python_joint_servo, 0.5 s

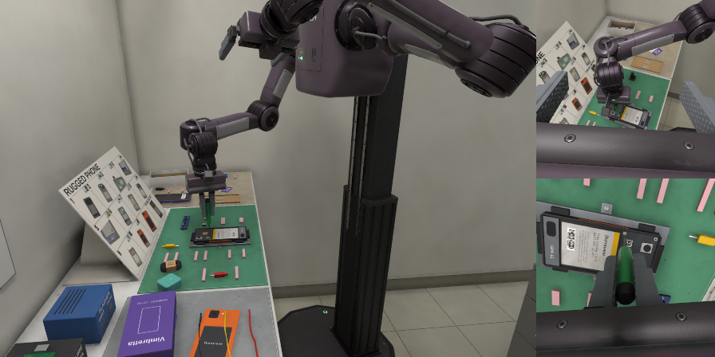R joints 22 0 -27 69 -82 -80 -166, 439 -27 112, 0 0 -100, 100 6 0, 14. L joints -24 71 49 136 -63 43 -119, 353 174 557, 15 -88 -45, -99 -11 -13, 110. Torso joints 934. Base. Camera 566 939 562, -30 -89 -34, -95 32 0
right.servo_j([0.382, 0.004, -0.473, 1.205, -1.427, -1.394, -2.906])
right.gripper.move(0.014)
left.servo_j([-0.410, 1.241, 0.863, 2.370, -1.095, 0.757, -2.082])
left.gripper.move(0.110)
torso.move(0.934)
base.move(0.000, 0.000, 0.000)

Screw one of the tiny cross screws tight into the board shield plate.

right.servo_j([0.297, -0.133, -0.262, 1.258, -1.472, -1.637, -2.996])
right.gripper.move(0.000)
left.servo_j([-0.411, 1.239, 0.864, 2.369, -1.096, 0.758, -2.083])
